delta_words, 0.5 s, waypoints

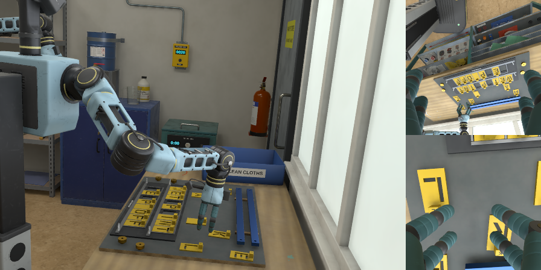R 54 579 1222, -12 99 2, 13 -1 99, 42, tips 19 -29 131, 19 29 131, -19 29 131, -19 -29 131. L -547 207 1594, 31 94 -15, 44 1 90, 112, tips 19 66 131, 19 -66 131, -19 -66 131, -19 66 131. Base. Camera 652, 2 23 97, 100 -7 0

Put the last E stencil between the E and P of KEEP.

R right 112 down 11 near 84 tipnear 1 cw 2 tipright 1 open 1t500500500i500500500m500500499r500500500 L right 0 tipaway 0 B500500500
